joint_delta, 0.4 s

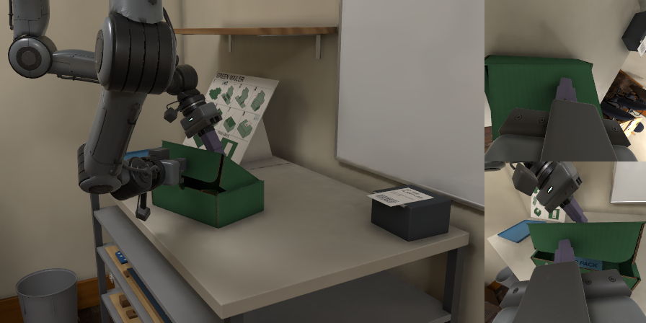R joints -15 25 -76 78 52 25 24, 222 -25 122, 84 52 -12, 53 -85 -1, 0. L joints -9 10 -28 98 -38 -53 75, 337 -13 121, 21 -46 -86, 8 -87 48, 0. Torso joints 707. Base. Camera -342 -995 422, 59 77 -25, 79 -61 -1

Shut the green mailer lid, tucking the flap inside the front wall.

R501494504488500506504500 L498502494496509503495500
